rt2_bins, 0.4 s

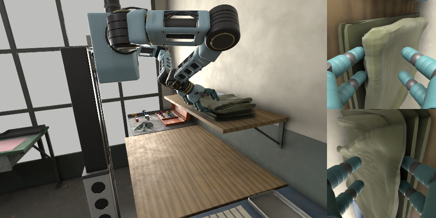R 447 -76 383, 79 0 -61, -61 0 -79, 48, tips 18 -33 131, 19 31 131, -19 30 131, -19 -33 131. L 452 77 384, 79 0 -61, 61 0 79, 45, tips 19 33 131, 19 -28 131, -19 -29 131, -19 32 131. Base. Camera 27 -797 589, 24 94 -25, 96 -27 -8

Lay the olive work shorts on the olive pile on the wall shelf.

0 128 128 132 128 128 128 138 128 129 128 128 128 129 128 129 129 128 130 129 127 128 132 128 128 128 127 128 127 129 128 124 129 128 128 128 128 127 129 128 128 128
